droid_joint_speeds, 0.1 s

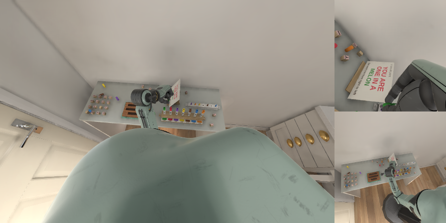R joints 18 6 138 -42 -107 -3, 413 -254 180, -25 -35 -90, 66 -74 11, 0, tips 19 45 148, 22 69 150, 8 54 76, -14 52 68. Torso joints 664. Base. Head -33 62. Camera 84 -35 775, 39 -25 -88, -54 -84 0

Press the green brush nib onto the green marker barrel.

[-0.25, -0.21, -0.10, -0.13, 0.09, 0.36, 1.00, 0.000, 0.000, 0.000, 0.000, 0.000, 0.000, 0.000, 0.000, 0.000, 0.000, 0.000, 0.000, 0.000, 0.000, 0.000, 0.00, 0.00, 0.00]
